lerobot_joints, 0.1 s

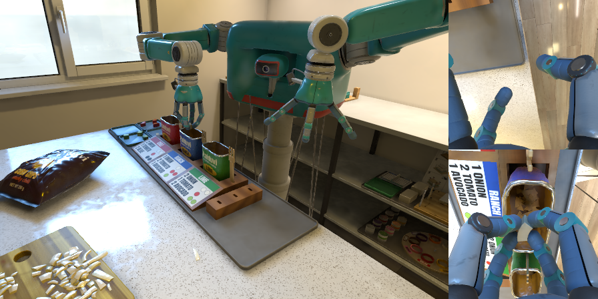R joints 79 36 -70 102 85 -91 -42, 418 -82 139, 1 0 -100, -54 84 0, 12, tips 0 -12 122, 15 0 123, 0 14 123, -15 0 124. L joints 101 81 -97 120 -74 73 -102, 391 300 208, 2 -4 -100, -92 -39 0, 40, tips 0 26 123, 95 0 110, 0 -26 123, -96 0 109. Torso joints 550. Base. Camera 976 567 449, -68 -60 -42, -67 74 2
{"right_j1.pos": 79.0, "right_j2.pos": 35.9, "right_j3.pos": -69.7, "right_j4.pos": 102.3, "right_j5.pos": 84.9, "right_j6.pos": -91.2, "right_j7.pos": -41.7, "right_grip.pos": 10, "right_thumb_x.pos": 0.0, "right_thumb_y.pos": -11.6, "right_thumb_z.pos": 121.6, "right_index_x.pos": 15.5, "right_index_y.pos": 0.0, "right_index_z.pos": 122.9, "right_middle_x.pos": 0.0, "right_middle_y.pos": 14.1, "right_middle_z.pos": 122.9, "right_ring_x.pos": -14.8, "right_ring_y.pos": 0.0, "right_ring_z.pos": 123.6, "left_j1.pos": 101.4, "left_j2.pos": 80.9, "left_j3.pos": -97.4, "left_j4.pos": 120.3, "left_j5.pos": -74.2, "left_j6.pos": 73.2, "left_j7.pos": -102.2, "left_grip.pos": 31, "left_thumb_x.pos": 0.0, "left_thumb_y.pos": 26.4, "left_thumb_z.pos": 123.0, "left_index_x.pos": 95.1, "left_index_y.pos": 0.0, "left_index_z.pos": 109.6, "left_middle_x.pos": 0.0, "left_middle_y.pos": -26.5, "left_middle_z.pos": 123.1, "left_ring_x.pos": -95.9, "left_ring_y.pos": 0.0, "left_ring_z.pos": 108.7, "t1.pos": 550.3, "forward.pos": 0.0, "left.pos": 0.0, "turn_left.pos": 0.0}

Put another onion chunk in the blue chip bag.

{"right_j1.pos": 77.4, "right_j2.pos": 34.9, "right_j3.pos": -70.7, "right_j4.pos": 101.7, "right_j5.pos": 83.3, "right_j6.pos": -89.9, "right_j7.pos": -41.8, "right_grip.pos": 0, "right_thumb_x.pos": 0.0, "right_thumb_y.pos": -10.0, "right_thumb_z.pos": 120.8, "right_index_x.pos": 8.9, "right_index_y.pos": 0.0, "right_index_z.pos": 119.9, "right_middle_x.pos": 0.0, "right_middle_y.pos": 7.6, "right_middle_z.pos": 119.7, "right_ring_x.pos": -7.2, "right_ring_y.pos": 0.0, "right_ring_z.pos": 120.1, "left_j1.pos": 101.4, "left_j2.pos": 81.0, "left_j3.pos": -97.4, "left_j4.pos": 120.3, "left_j5.pos": -74.2, "left_j6.pos": 73.2, "left_j7.pos": -102.2, "left_grip.pos": 31, "left_thumb_x.pos": 0.0, "left_thumb_y.pos": 26.5, "left_thumb_z.pos": 123.0, "left_index_x.pos": 96.7, "left_index_y.pos": 0.0, "left_index_z.pos": 108.0, "left_middle_x.pos": 0.0, "left_middle_y.pos": -26.6, "left_middle_z.pos": 123.0, "left_ring_x.pos": -96.1, "left_ring_y.pos": 0.0, "left_ring_z.pos": 109.3, "t1.pos": 550.3, "forward.pos": 0.0, "left.pos": 0.0, "turn_left.pos": 0.0}
